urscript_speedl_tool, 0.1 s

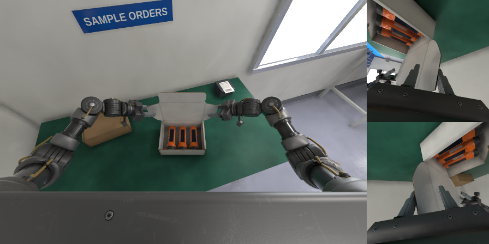R 163 632 474, -68 63 38, -50 -1 -87, 54. L -177 631 472, 68 62 38, -50 1 87, 41. Base. Head 0 57. Camera 840, 0 84 54, 100 0 0

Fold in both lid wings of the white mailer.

speedl(in_tool([0.002, 0.051, -0.002, 0.55, 0.04, 0.40]), a=5) # right
rq_move(211) # right
speedl(in_tool([0.003, -0.051, -0.005, -0.55, -0.01, -0.37]), a=5) # left
rq_move(210) # left
set_base([0.000, 0.000, 0.00])
set_head([0.00, 0.00])
